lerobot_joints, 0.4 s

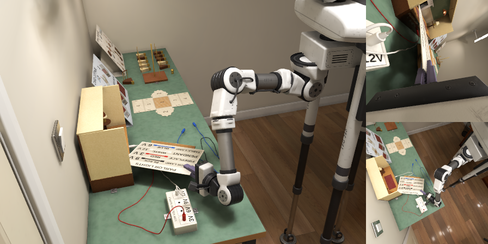R joints -18 110 -148 97 -100 111 78, 721 152 906, 55 -83 -12, -4 -17 99, 2. Torso joints 646. Base. Camera 767 1101 1680, -4 -86 -52, -99 9 -7
{"j1.pos": -17.7, "j2.pos": 110.4, "j3.pos": -147.8, "j4.pos": 97.4, "j5.pos": -100.4, "j6.pos": 111.0, "j7.pos": 77.7, "grip.pos": 2, "t1.pos": 645.9, "forward.pos": 0.0, "left.pos": 0.0, "turn_left.pos": 0.0}

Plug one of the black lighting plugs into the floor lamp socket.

{"j1.pos": -16.2, "j2.pos": 112.5, "j3.pos": -146.5, "j4.pos": 100.0, "j5.pos": -100.2, "j6.pos": 109.8, "j7.pos": 79.4, "grip.pos": 0, "t1.pos": 645.8, "forward.pos": 0.0, "left.pos": 0.0, "turn_left.pos": 0.0}
